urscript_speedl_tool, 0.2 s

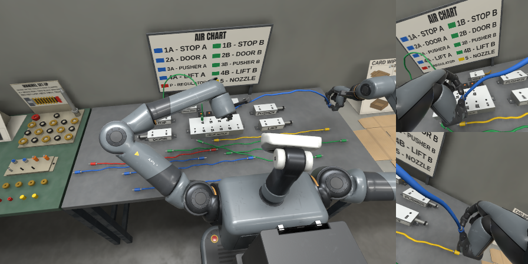R 569 667 687, -10 99 3, 9 -2 100, 1, tips 15 34 107, 25 57 109, 6 46 63, -14 43 56. L 112 663 643, 34 93 14, 35 2 -94, 0, tips 17 -36 108, 25 -59 108, 6 -45 63, -13 -42 57. Base. Camera 854, -2 77 64, 100 3 0

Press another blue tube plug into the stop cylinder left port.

speedl(in_tool([0.200, -0.103, 0.061, 0.06, 0.30, 0.07]), a=5) # right
rq_move(255) # right
set_thumb([0.000, 0.000, 0.000]) # right
set_index([0.000, 0.000, 0.000]) # right
set_middle([0.000, 0.000, 0.000]) # right
set_ring([0.000, 0.000, 0.000]) # right
speedl(in_tool([-0.168, 0.020, -0.027, 0.02, 0.31, -0.19]), a=5) # left
rq_move(255) # left
set_thumb([0.000, 0.000, 0.000]) # left
set_index([0.000, 0.000, 0.000]) # left
set_middle([0.000, 0.000, 0.000]) # left
set_ring([0.000, 0.000, 0.000]) # left
set_base([0.000, 0.000, 0.00])
